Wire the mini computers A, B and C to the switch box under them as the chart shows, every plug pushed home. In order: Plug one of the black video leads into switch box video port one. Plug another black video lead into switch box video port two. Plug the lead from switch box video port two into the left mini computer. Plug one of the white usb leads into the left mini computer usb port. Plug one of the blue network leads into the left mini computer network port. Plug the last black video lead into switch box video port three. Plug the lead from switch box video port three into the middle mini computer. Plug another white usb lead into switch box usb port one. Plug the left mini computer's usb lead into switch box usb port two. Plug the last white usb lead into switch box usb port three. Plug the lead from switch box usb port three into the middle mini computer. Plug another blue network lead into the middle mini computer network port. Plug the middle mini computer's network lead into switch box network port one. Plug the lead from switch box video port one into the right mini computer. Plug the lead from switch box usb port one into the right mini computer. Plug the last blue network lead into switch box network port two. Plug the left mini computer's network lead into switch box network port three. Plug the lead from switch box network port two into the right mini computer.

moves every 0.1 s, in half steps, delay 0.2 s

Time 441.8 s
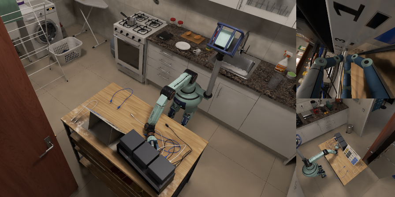C547 R538888457514504401522597507004t500487645i509504645m499506642e564819562

hold
R499500496
R503500500500502500500
R508500501500510503500
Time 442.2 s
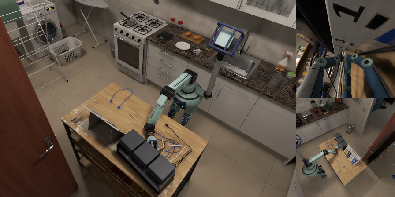C547 R538888457514504401522597507004t500487645i509504645m499506642e564819562

R510498500499518506500
Rt500517491i479489485m513487489
R499500498t500516492i481490487m511488491
R495502497500502500500
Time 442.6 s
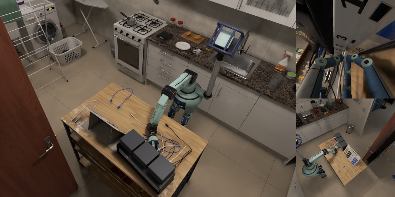C547 R540888457506504400520598505004t500487645i509504645m499506642e566816561

R496500495
R495498494t500517491i479489485m513487489
R492500491t500520489i477487482m515486486
Rt500522487i474486479m518484483
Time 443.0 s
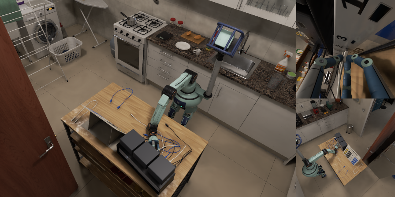C547 R539888457505504400520598505004t500486646i509504646m499506642e567816561

Rt500523486i473485478m519484482
hold
Rt500522487
hold
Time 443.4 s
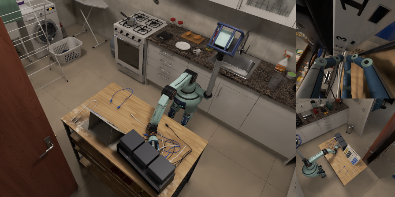C547 R539888457505504400520598505003t500487645i508504645m499506642e567816561

R500500497
R504498502
R507498502500506503500
R507498502498512504500t500520489i476487481m516485486
R504500502t500516492i481490487m511488491
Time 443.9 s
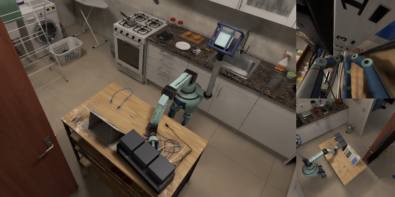C547 R539888457505504400520598505004t500487645i509504645m499506642e567815561

R499500498
R495500497
R493500495
R493500495
